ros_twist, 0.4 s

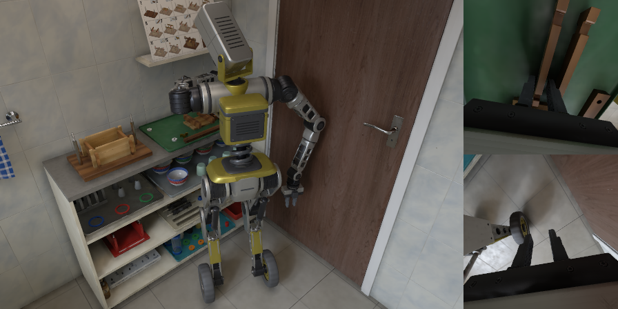R 81 -330 466, 0 0 -100, 0 -100 0, 30. L 540 -33 852, 0 0 -100, -91 -42 0, 22. Base. Camera -1228 371 1743, 81 -23 -55, -27 -96 0

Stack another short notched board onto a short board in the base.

right_twist: {linear: {x: 0.000, y: 0.000, z: 0.000}, angular: {x: 0.00, y: 0.00, z: 0.00}}
right_gripper: {position: 0.030}
left_twist: {linear: {x: 0.000, y: 0.000, z: 0.002}, angular: {x: 0.00, y: 0.00, z: 0.00}}
left_gripper: {position: 0.000}
cmd_vel: {linear: {x: 0.000, y: 0.000}, angular: {z: 0.000}}
